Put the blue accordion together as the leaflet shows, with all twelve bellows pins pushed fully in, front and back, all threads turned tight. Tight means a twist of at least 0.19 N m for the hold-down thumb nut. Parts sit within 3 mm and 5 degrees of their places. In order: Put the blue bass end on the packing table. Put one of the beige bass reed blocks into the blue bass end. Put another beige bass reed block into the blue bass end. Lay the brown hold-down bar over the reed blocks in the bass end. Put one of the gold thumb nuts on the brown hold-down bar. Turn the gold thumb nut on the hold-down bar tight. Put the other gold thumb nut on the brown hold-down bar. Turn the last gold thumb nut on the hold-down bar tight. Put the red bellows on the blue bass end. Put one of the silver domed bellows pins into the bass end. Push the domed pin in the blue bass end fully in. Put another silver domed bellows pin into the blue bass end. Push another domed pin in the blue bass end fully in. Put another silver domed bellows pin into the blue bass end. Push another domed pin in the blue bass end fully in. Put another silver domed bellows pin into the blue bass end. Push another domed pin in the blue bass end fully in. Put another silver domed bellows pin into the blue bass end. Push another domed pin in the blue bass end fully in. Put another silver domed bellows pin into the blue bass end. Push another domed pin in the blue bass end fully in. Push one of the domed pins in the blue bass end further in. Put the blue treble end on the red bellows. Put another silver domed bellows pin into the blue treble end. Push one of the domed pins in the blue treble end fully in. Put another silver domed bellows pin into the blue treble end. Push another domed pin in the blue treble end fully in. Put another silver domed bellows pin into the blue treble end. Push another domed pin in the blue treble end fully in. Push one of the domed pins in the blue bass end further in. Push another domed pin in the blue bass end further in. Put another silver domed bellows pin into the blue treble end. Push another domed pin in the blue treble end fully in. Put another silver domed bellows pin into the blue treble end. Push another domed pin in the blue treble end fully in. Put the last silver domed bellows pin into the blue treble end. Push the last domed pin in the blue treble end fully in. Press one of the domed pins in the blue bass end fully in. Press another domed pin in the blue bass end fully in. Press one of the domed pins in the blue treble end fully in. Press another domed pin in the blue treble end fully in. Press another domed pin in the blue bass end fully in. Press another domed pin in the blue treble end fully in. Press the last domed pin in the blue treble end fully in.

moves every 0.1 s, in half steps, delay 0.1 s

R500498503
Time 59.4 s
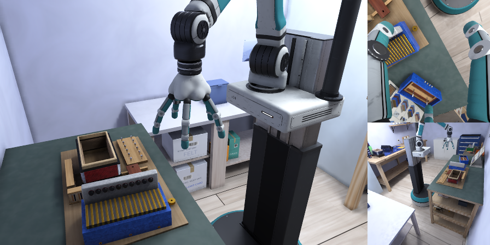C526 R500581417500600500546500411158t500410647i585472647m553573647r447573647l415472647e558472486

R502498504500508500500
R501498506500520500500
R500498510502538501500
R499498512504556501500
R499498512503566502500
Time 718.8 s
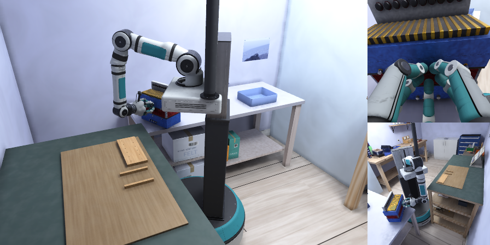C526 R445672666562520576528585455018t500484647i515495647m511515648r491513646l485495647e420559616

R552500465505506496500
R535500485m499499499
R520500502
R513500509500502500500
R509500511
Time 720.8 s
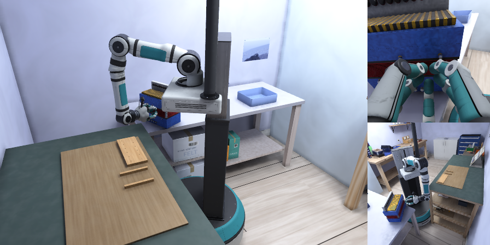C526 R447676657559519579530585457016t500484647i515495647m509513647r491513646l485495647e418562608

hold
R502482501t500497500i504499500m502503500r498503500l497499500
R500464500t500493500i507498500m504506500r496506500l493498500
R495446494t500490500i510497500m506508500r494508500l490497500
R492434487499502502500t500489500i511497500m507509500r493509501l489497500
R490432486493510500500t500489500i512496500m507510500r493510501l488496500
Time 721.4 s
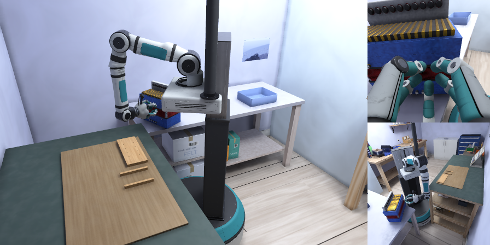C526 R447669657559519578530585457027t500478647i520493647m513517647r487517646l480493647e420556607

R495434489484522498500t500489500i512496500m507510500r493510500l488496500
R512426511468534500500t500491500i510497500m506508500r494508500l491497500
R532418530456544503500i506498500
R550420540449546510500
R557428538444544517500
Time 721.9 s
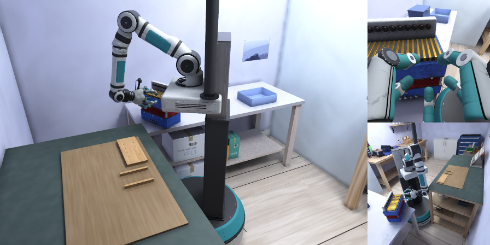C526 R450648657576538552513570430059t500462647i536488646m522530647r478530647l465489647e440526619

R560438533443538525500
R559448527444532534500
R556458525449526545500
R552468527455520554500
R547478534466514562500
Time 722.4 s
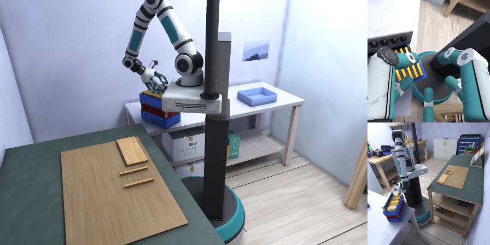C526 R464636663569572504476529407060t500462647i536488647m522531647r477531647l464488647e468507627

R544482538478508565500
R543486550494504564500
R545490564509500563500
R545492564517500552500
R542492555522500535500
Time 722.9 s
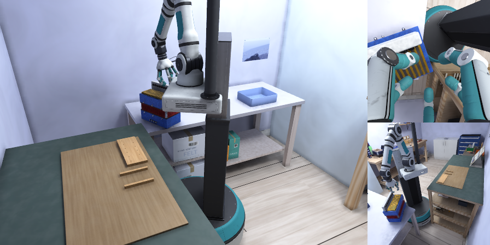C526 R474633675517598489463496407060t500462647i536488647m522531647r477531647l464488647e495498619

R526494536516500519500
R511498515
hold
hold
hold
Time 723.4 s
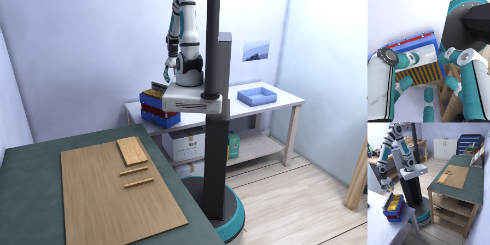C526 R480632683500600499464499407060t500462647i536488647m522531647r477531647l464488647e500497615

hold
hold
R500498497
hold
R498500499
hold
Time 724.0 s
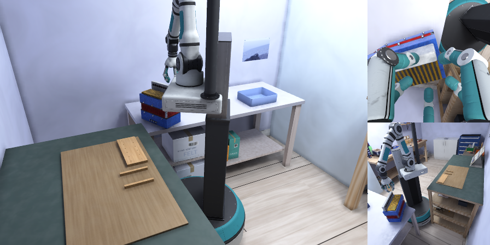C526 R480632683500600499464499407060t500462647i536488647m522531647r477531647l464488647e500497615

hold
R503482490t500498500i502499500m501502500r499502500l498499500
R506462477t500494500i505498500m503505500r497505500l494498500
R513438460t500493500i507498500m504506500r496506500l493498500
R517424448
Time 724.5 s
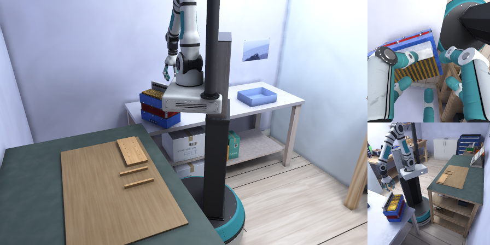C526 R481625679500600499464500407069t500457647i540487647m525534647r475534647l460487647e503496605

R515434454l497499500
R510456465
R504480483
R501494496
hold
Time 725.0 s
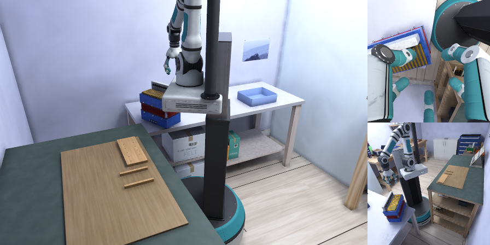C526 R483614671500600500464500407074t500455647i543486647m526537647r473537647l457486647e508497589

R500500503500500500500
hold
R500498500
hold
hold
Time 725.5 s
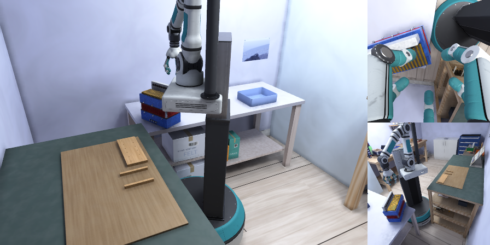C526 R483614671500600500464500407074t500455647i543486647m527537647r473537647l457486647e508497589

hold
hold
hold
hold
hold
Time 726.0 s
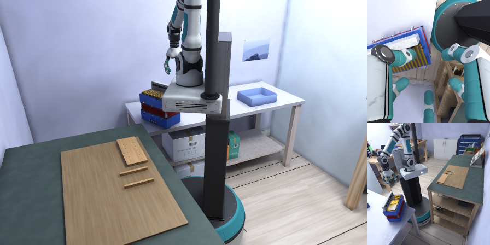C526 R483614671500600500464500407074t500455647i543486647m527537647r473537647l457486647e508497589

hold
hold
hold
hold
hold
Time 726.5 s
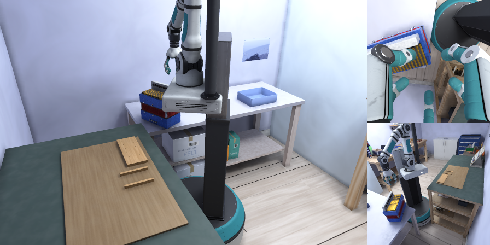C526 R483614671500600500464500407074t500455647i543486647m527537647r473537647l457486647e508497589

done
